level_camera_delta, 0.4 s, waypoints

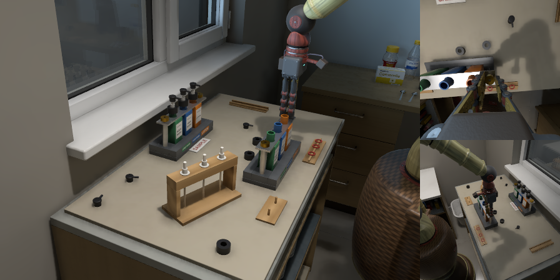R 267 499 1166, 1 100 1, 48 -1 88, 24. Base. Camera 655, 2 47 88, 100 -3 0

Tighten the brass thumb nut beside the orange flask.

R498499499499541501515 B500500500
